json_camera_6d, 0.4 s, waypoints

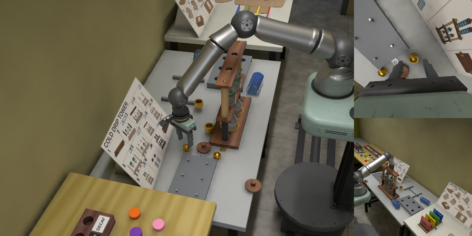R 36 93 1621, 14 77 62, -66 -39 64, 54. Camera 1217, -8 -74 -67
{"arm": {"position": [0.036, 0.093, 1.621], "rotation": [-0.735, 0.501, -0.457, -0.663, -0.391, 0.638], "gripper": 0.054}}

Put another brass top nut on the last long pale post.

{"arm": {"position": [0.040, 0.122, 1.647], "rotation": [-0.735, 0.500, -0.457, -0.663, -0.391, 0.638], "gripper": 0.054}}
